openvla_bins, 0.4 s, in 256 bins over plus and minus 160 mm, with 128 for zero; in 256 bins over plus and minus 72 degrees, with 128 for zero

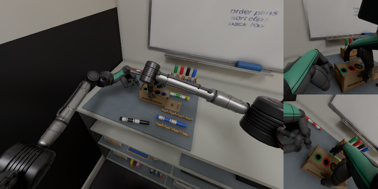R 60 -18 618, 3 66 75, 40 -70 60, 84, tips 15 -1 124, 24 99 125, 6 98 126, -10 42 56, -22 41 51. L -23 -54 638, 71 51 48, -38 86 -35, 0, tips 21 -44 80, 17 -48 125, 6 -43 75, -10 -40 66, -23 -39 59. Base. Head -2 36. Camera 491, 0 -72 -69

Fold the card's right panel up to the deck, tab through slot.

159 129 112 142 119 131 239 128 128 128 128 129 127 128 125 128 128 126 134 129 127 133 135 116 112 128 121 133 0 128 128 128 128 128 128 128 128 128 128 128 128 128 128 128 128 128 128 128 128
